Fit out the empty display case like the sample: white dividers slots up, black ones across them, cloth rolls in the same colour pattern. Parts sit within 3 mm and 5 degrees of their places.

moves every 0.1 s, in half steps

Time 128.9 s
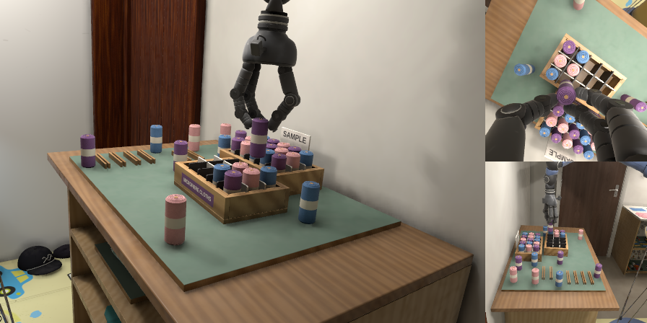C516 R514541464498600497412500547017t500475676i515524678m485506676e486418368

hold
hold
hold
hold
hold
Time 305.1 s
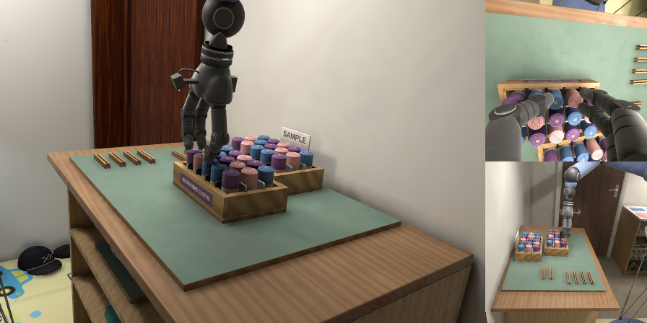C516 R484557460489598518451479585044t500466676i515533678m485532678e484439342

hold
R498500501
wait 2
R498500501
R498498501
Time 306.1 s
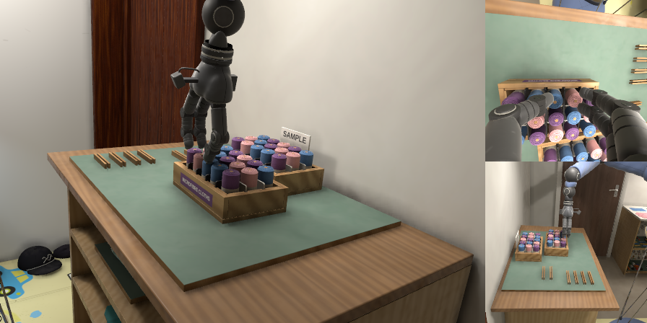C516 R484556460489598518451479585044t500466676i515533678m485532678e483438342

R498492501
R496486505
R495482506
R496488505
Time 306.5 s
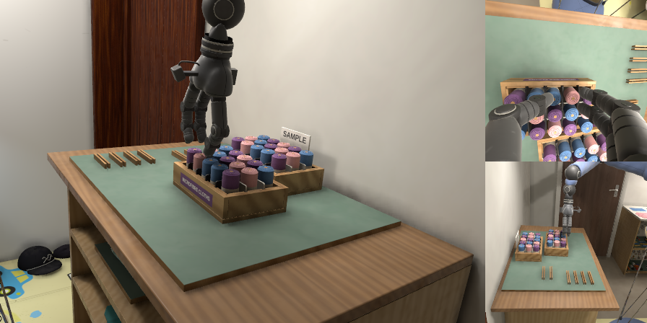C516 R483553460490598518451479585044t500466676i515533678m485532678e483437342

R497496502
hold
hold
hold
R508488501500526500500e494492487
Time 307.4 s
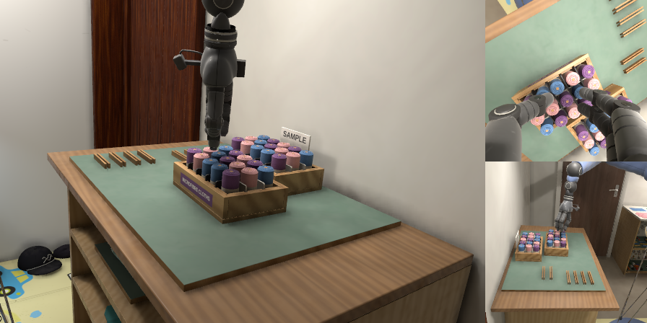C516 R491549460502598521510479597044t500466676i515533678m485532678e482436338

R537498501499590498500e502504503
R543504502499580498500e506504508
R546510499499564498500e506506513
R532520500500538497500e505510507
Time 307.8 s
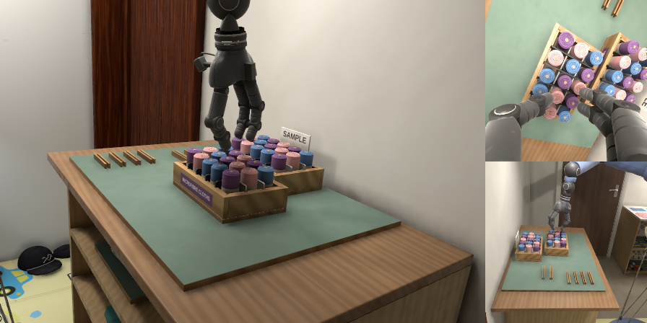C516 R501550459513598517560479577044t500466676i515533678m485532678e483437341

R513526501e502510499
R501516502500502500500e500508497
R497506502500500500500
R497500502
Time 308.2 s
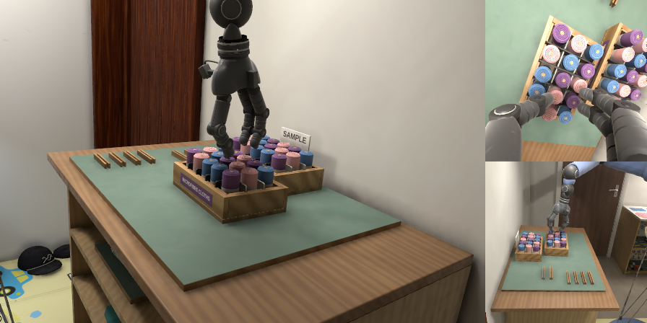C516 R502553459513598516562479576044t500466676i515533678m485532678e484440342

hold
hold
R496508501
R496514501
R496514501
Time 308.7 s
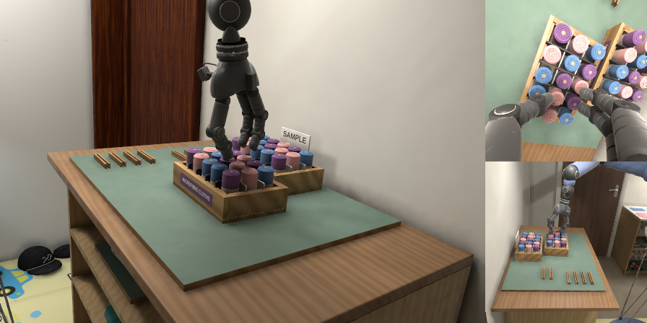C516 R502555459513598517562479576044t500466676i515533678m485532678e484441342

R498512501
R498508501
R498506501
hold
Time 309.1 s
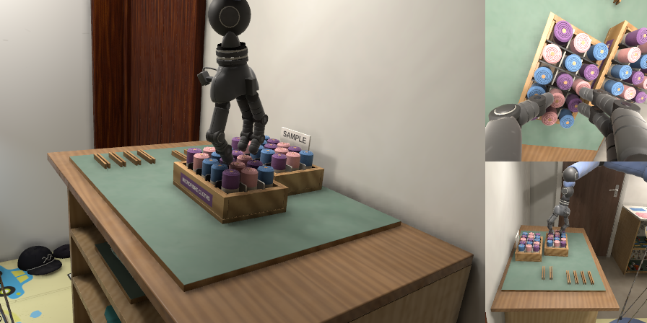C516 R502556459513598517562479576044t500466676i515533678m485532678e484442342

R500502503
R500502503
hold
R498502501
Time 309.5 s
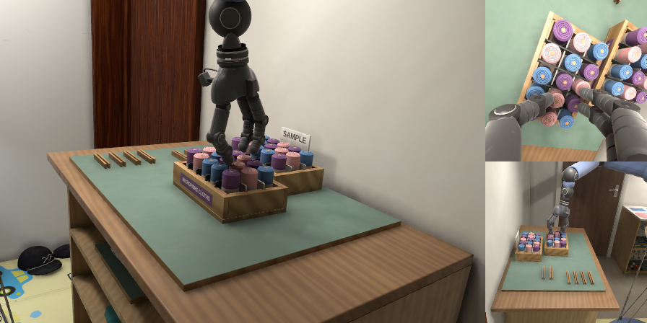C516 R502557459513598517562479576044t500466676i515533678m485532678e484442342

R500502500
hold
R500500503
hold
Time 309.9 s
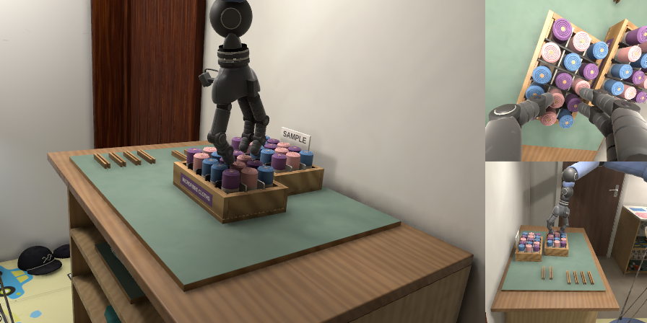C516 R503557459513598517562479576044t500466676i515533678m485532678e484442342

hold
R498502501
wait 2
R498500501
R498498501
hold
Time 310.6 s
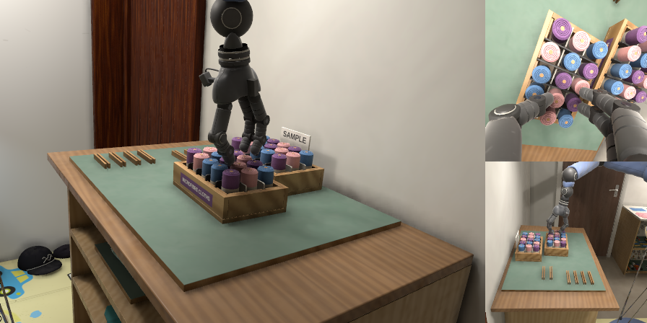C516 R503557459513598516562479576044t500466676i515533678m485532678e484442342

hold
R496498501
hold
R496494501
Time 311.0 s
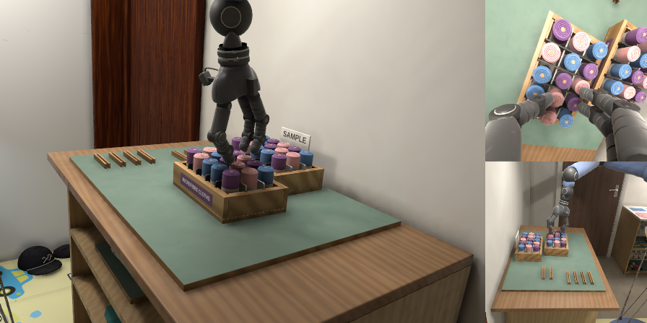C516 R503556459513598517562479576044t500466676i515533678m485532678e484442342

R496492501
R496486501
R493482500
R494486502
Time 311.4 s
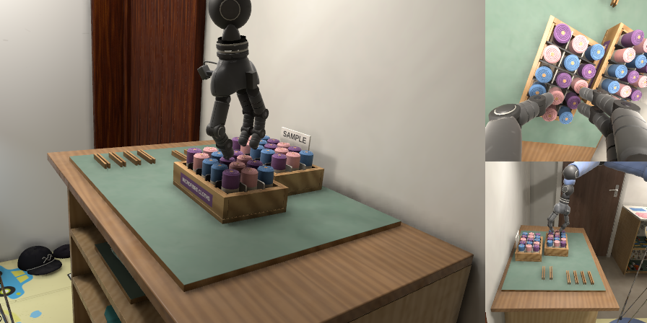C516 R502553459514598517562479576044t500466676i515533678m485532678e483440341

hold
hold
hold
R498510501e500496503
R498516501
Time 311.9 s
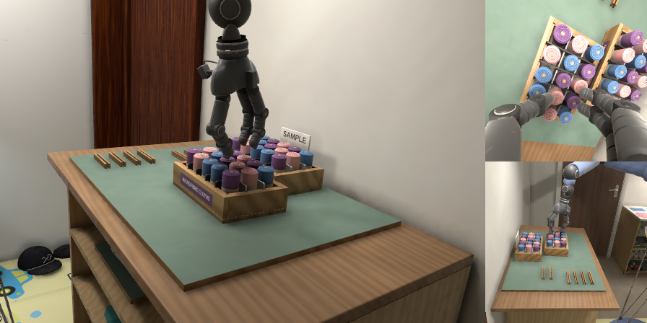C516 R502554459513598516562479576044t500466676i515533678m485532678e484440342

R497514502
R498512501
R498508501
R498504501
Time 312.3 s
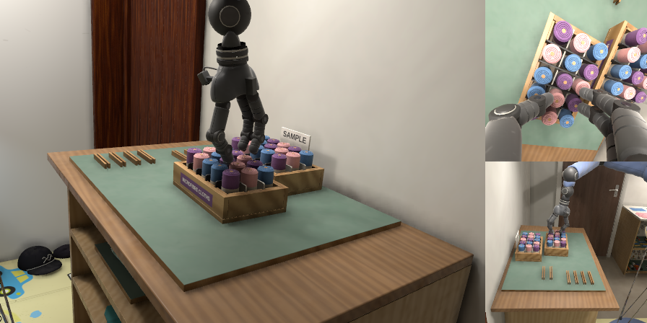C516 R502556459513598517562479576044t500466676i515533678m485532678e484441342

R498504501
R500504503
hold
R498502501
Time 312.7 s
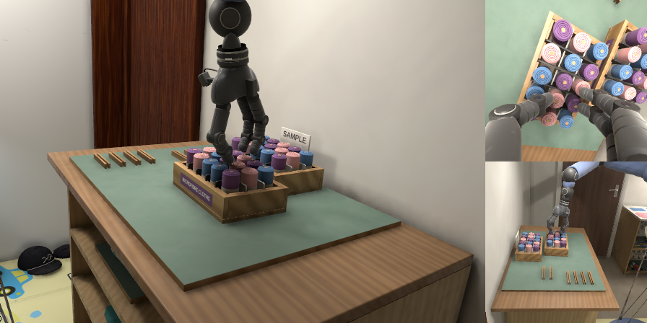C516 R502557459513598517562479576044t500466676i515533678m485532678e484442342

R500502500
R501502502
hold
hold
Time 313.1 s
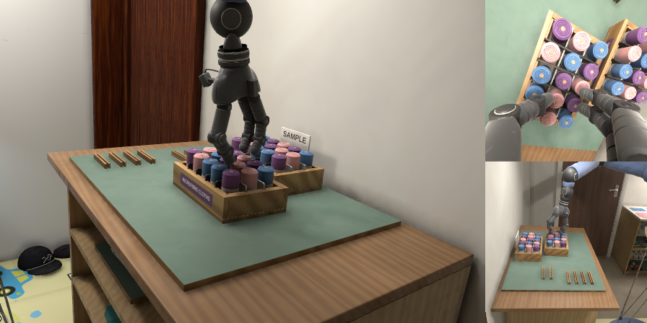C516 R503557459513598516562479576044t500466676i515533678m485532678e484442342

R498502501
hold
R500502503
hold
hold
Rt500500501
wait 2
Rt500499500
hold
R498502501
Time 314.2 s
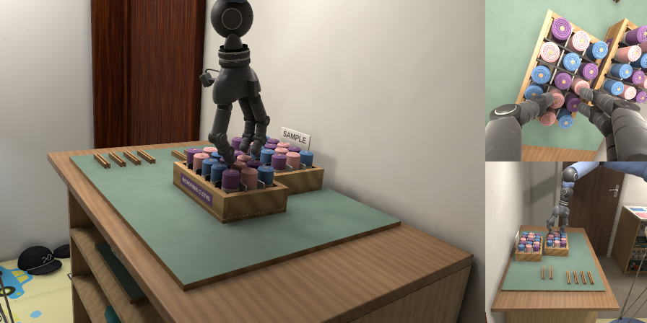C516 R503557460513598516562479576044t500466677i515533678m485532678e484442343

R498500501
hold
R496500501
R496498501
hold
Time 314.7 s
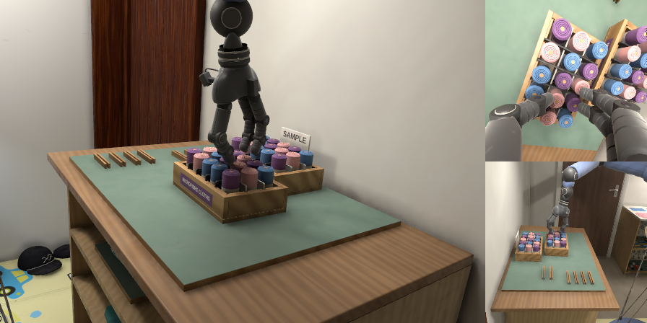C516 R503557460513598516562479576044t500466677i515533678m485532678e484442342

R497494502
R496490501
R494484499
R493482500
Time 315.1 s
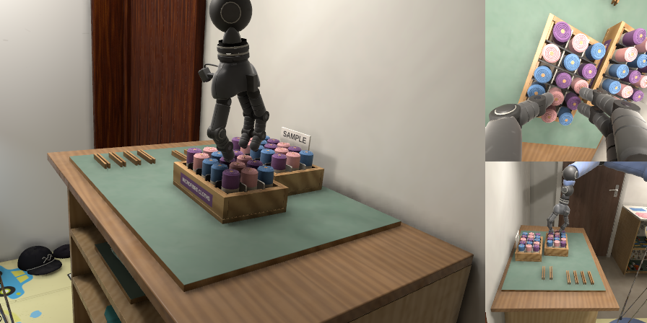C516 R502554459513598517562479576044t500466677i515533678m485532678e484441342

R494486502
hold
hold
hold
hold
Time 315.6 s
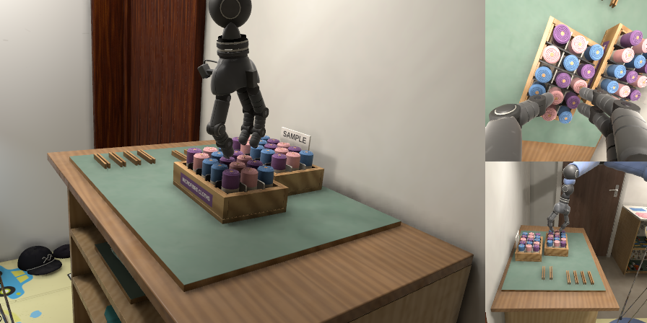C516 R502553459513598517562479576044t500466677i515533678m485532678e483440342

R511490495495494503500
R526480489490486507500
R545488480483476510500e506468533
R559504475478468513500e511452556
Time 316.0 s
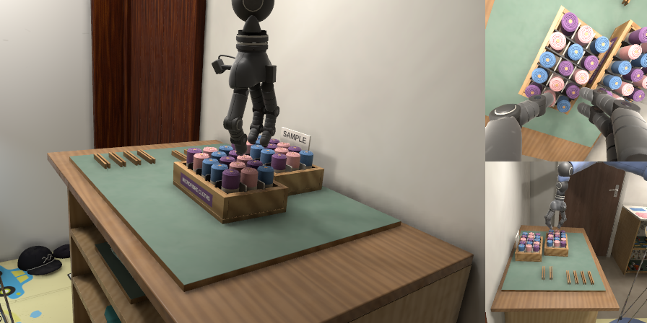C516 R510550455505599508551490585044t500466677i515533678m485532678e484436345

R561516476479474512500e511452564
R554524476485482506500e508474546
R532526482491490501500e506498523
R510524493e505510507
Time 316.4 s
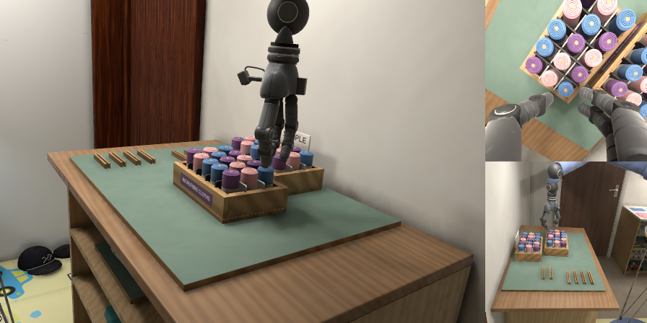C516 R520556451500600499541501591044t500466677i515533678m485532678e486430355

R499516498e502506503
hold
hold
hold
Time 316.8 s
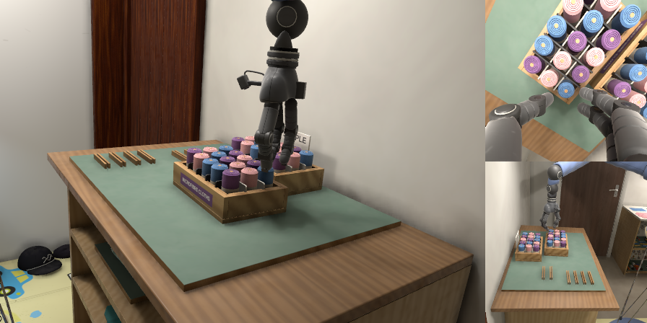C516 R519557451500600499541501591044t500466677i515533678m485532678e487431356

hold
hold
R498504501
R500508500503500500500
R497512500
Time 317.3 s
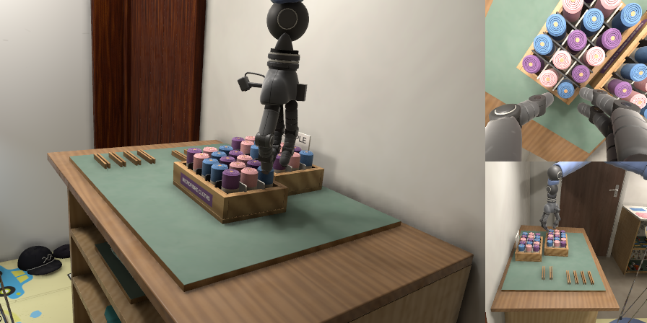C516 R520558450500600500541500591044t500466677i515533678m485532678e487432355

R497514500
R497516502
R498514504
R498512501
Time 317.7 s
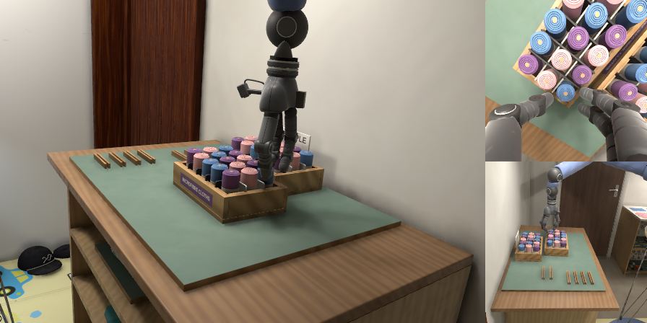C516 R520561451500600501541500591044t500466677i515533678m485532678e487434355

R497512500
R496510501
R497506502
hold
